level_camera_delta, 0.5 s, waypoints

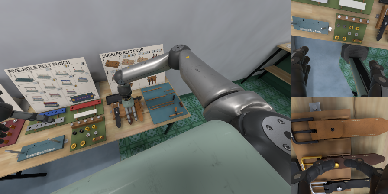R -116 650 358, 1 100 -1, 31 -1 -95, 16, tips 0 -18 129, 23 102 129, 0 16 131, -23 103 129. L -442 357 120, 0 100 0, 93 0 37, 126, tips 0 76 145, 23 -74 147, 0 -74 147, -23 -74 147. Base. Head -22 54. Camera 703, 0 81 59, 100 0 0

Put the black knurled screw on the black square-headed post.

R614498491500491500501t500500500i500499500m500500500r500500500 L501500500500500500500 B500500500 E501500
